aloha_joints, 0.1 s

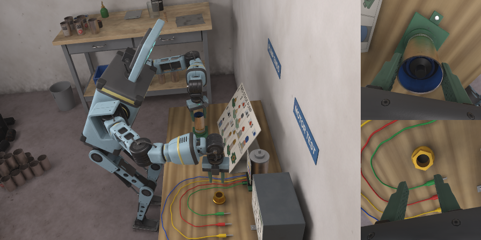R joints 127 51 -89 59 91 -99 -83, 603 -481 150, -1 0 -100, 100 2 -1, 40. L joints 126 13 -89 97 -83 92 -159, 459 -5 122, 0 0 -100, -89 -45 0, 58. Torso joints 369. Base. Camera 744 -1455 1256, -21 77 -61, 98 17 -12
[2.202, 0.226, -1.552, 1.696, -1.454, 1.603, -2.771, 0.53, 2.225, 0.895, -1.550, 1.028, 1.582, -1.733, -1.454, 0.37, 0.369, 0.000, 0.000, 0.000]

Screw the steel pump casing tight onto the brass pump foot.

[2.205, 0.227, -1.553, 1.696, -1.455, 1.609, -2.771, 0.63, 2.225, 0.894, -1.550, 1.028, 1.582, -1.733, -1.454, 0.37, 0.369, 0.000, 0.000, 0.000]
